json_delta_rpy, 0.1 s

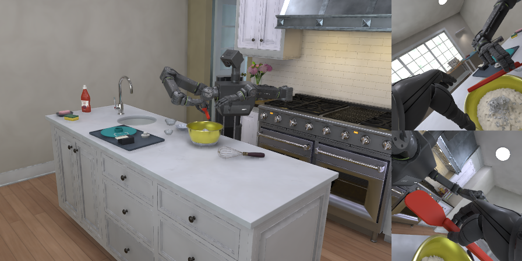R 342 -275 191, 7 59 -80, 10 79 60, 14, tips 12 24 105, 20 51 105, 5 51 105, -8 36 47, -18 35 43. L 474 -201 231, -3 -47 -88, -20 87 -46, 81, tips 13 10 103, 18 -89 104, 3 -90 105, -11 -90 102, -24 -88 86. Base. Camera 2445 -728 711, -94 17 -29, 18 98 2

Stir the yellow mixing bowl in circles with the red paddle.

{"right": {"grip": 0.01, "thumb": {"thumb_x": 0.1, "thumb_y": 2.3, "thumb_z": -0.9}, "middle": {"middle_x": -0.4, "middle_y": -1.4, "middle_z": -0.5}}, "left": {"position": {"x": -4.5, "y": -8.2, "z": -1.7}, "rotation": {"roll": -1.4, "pitch": -0.9, "yaw": -3.8}}}
